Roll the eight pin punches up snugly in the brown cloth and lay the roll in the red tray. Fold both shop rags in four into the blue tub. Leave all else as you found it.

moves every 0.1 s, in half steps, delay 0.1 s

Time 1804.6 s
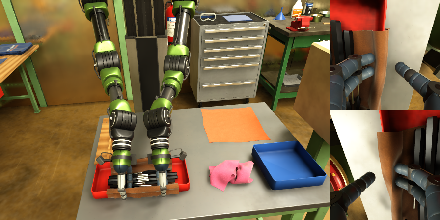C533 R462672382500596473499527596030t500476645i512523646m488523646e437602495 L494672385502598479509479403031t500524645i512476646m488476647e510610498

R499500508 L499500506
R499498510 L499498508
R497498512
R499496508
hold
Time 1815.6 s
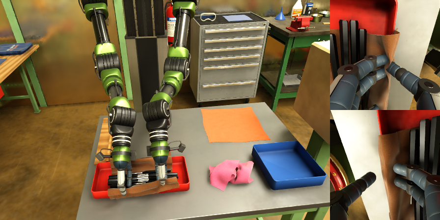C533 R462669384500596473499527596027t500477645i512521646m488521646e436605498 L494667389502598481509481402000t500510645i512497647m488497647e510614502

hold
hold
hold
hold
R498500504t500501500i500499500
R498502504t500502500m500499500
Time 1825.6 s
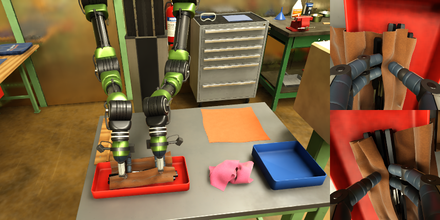C533 R460672403500600501499499600014t500484645i512515646m488515646e434612503 L492672408500600502508502400012t500515645i512486646m488486646e511620509

R500488504514500501500t500496500i500504500m500504500 L500490502512500501500t500504500m500496500
R500486502516500501500t500496500i500504500m500504500 L500486500516500501500t500505500i500495500m500495500
R500484500518500500500t500496500i500505500m500505500 L500486500518500500500t500504500i500496500m500496500
R500484500518500500500 L500484500518500500500t500504500i500496500m500496500
R502484500518500498500t500496500i500504500m500504500 L500484500518500502500t500504500i500496500m500496500
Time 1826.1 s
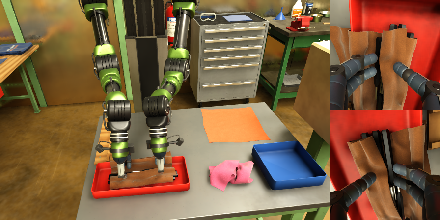C533 R460670404500599511499489599027t500477645i512521646m488521646e435607499 L492670408499599511508511401025t500522645i512479646m488479647e510616505

R500486500518500500500i500503500m500503500 L500486500518500502500t500504500i500496500m500496500
R500488500518500500500t500496500i500504500m500504500 L500488500518500502500t500504500i500496500m500496500
R500492502t500496500i500504500m500504500 Lt500504500i500496500m500496500
Rt500496500i500504500m500504500 L500494502t500504500i500496500m500496500
R499496508t500496500i500504500m500504500 L501496506t500504500i500495500m500495500
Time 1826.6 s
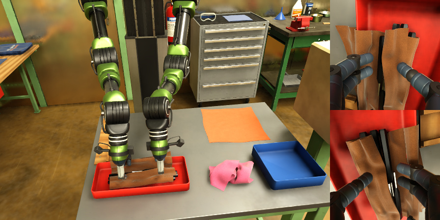C533 R460668403500597522499478597038t500472645i512527646m488527647e436596491 L492668408498597522507522403037t500528645i512474647m488474647e510610498

R499494508t500496500i500504500m500504500 L501496508t500504500
R499496510t500496500i500505500m500505500 Lt500504500i500495500m500495500
R499498510t500496500 L501498508t500504500
R499498510t500496500i500505500m500505500 L499498508498500498500t500505500i500495500m500495500
R499498512498500500500t500496500 L499498510
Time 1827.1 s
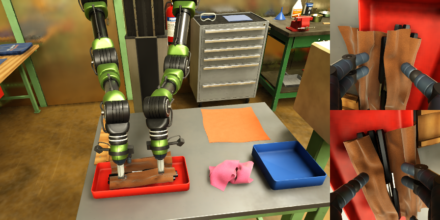C533 R460668404500597523499477597050t500466645i512533647m488533647e436597491 L492667409498597523507523403049t500534645i512467647m488467647e510610498

R499498512t500495500i500505500m500505500 L499498512t500505500i500495500m500495500
R499496514 L499498512i500496500
R499496514t500495500i500505500m500505500 L499498512t500505500i500495500m500495500
R499498514i500504500m500504500 L499498512498500500500i500496500
R501498512498500498500t500495500i500505500m500505500 L499498512t500505500i500495500m500495500
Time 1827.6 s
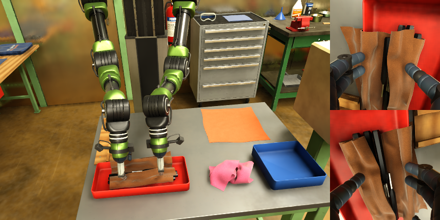C533 R460667406500598522500478598063t500459645i512539647m488539647e435601494 L492667410499598522507522403063t500541645i512461647m488461647e510612500

R501498512i500504500m500504500 L499498512m500496500
R499498512t500495500i500505500m500505500 L499496510t500505500i500495500m500495500
R499498512i500504500m500504500 L499498512m500496500
R499498510t500495500i500505500m500505500 L499498510t500505500i500494500m500495500
R499498510i500504500m500504500 L499498510498500500500i500496500m500496500
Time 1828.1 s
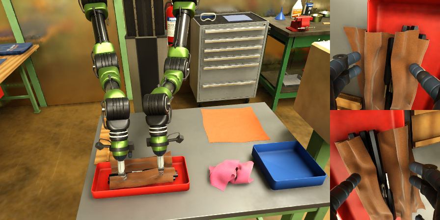C533 R460667408500598521499479598075t500453646i512545647m488545647e435604496 L492667412499598521507521403075t500547645i512455647m488455647e510614502

R501498508498500500500t500495500i500505500m500505500 L499498508t500505500i500495500m500495500
R501498508i500504500m500504500 L499498508i500496500m500496500
Rt500495500i500505500m500505500 Lt500505500i500495500m500495500
L500498504m500496500
R498498504
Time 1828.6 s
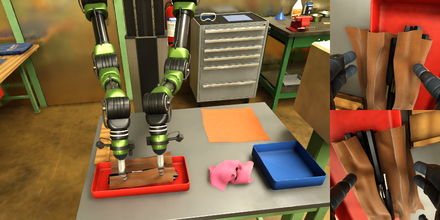C533 R460667409500598520499480598088t500446646i512552647m488552647e435606498 L491667413499598520507520402088t500553646i512448647m488448647e510615504

hold
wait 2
R501500506 L499500508
R503504510 L499504512
R503508514 L497508516
R503510514 L497510516
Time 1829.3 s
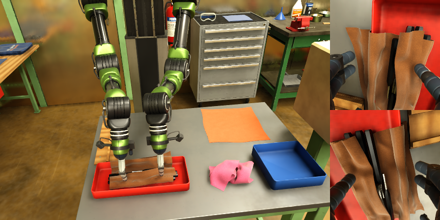C533 R460668409500598520499480598091t500445646i512553647m488553647e435606498 L491668414498598520507520402091t500555646i512447647m488446647e510616504

R503508512 L497510512
R503506508 L499508508
R500504504 L498506504
R498504504 L500506504
R498504504
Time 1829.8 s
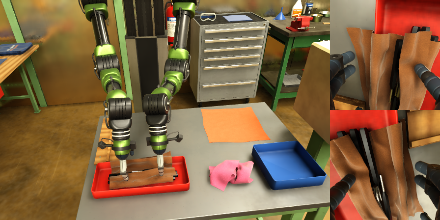C533 R461670411500598520499480598091t500445646i512553647m488553647e435608500 L491670416499598520507520402091t500555646i512447647m488446647e511617506

L500502504
hold
R499500506 L499500506
R499498508 L499498508
R499498512 L499498512
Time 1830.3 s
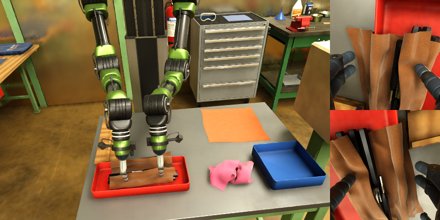C533 R461670411500598520499480598091t500445646i512553647m488553647e435608500 L491670416498598520507520402091t500555646i512447647m488446647e511618507

R499498514 L499498514
R497498516 L497500516
R497498516 L497500516
R498498518 L498500518
R498500518 L498498518
